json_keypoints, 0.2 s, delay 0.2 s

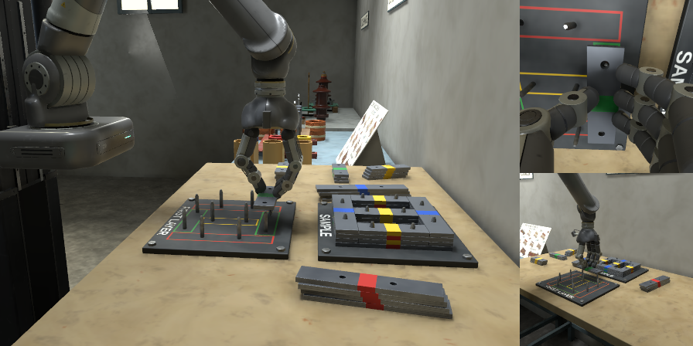R 536 -75 91, 0 0 -100, 100 0 0, 15, tips 0 -20 176, 30 18 178, 0 18 178, -30 18 178. Base. Camera 633 -977 334, -13 96 -24, 99 13 -1
{"arm": {"points": [536.0, -74.3, 211.0, 518.2, -74.7, 91.0, 553.7, -74.6, 91.0], "thumb": [0.0, -20.4, 175.9], "index": [30.3, 18.4, 178.0], "middle": [0.0, 18.3, 178.2], "ring": [-30.3, 18.3, 178.2]}, "base": [0.0, 0.0, 0.000]}

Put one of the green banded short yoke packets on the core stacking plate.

{"arm": {"points": [537.8, -78.2, 203.9, 527.5, -78.8, 83.9, 548.1, -78.8, 83.9], "thumb": [0.0, 0.4, 166.1], "index": [30.3, 7.5, 173.9], "middle": [0.0, 6.3, 173.4], "ring": [-30.3, 6.3, 173.4]}}
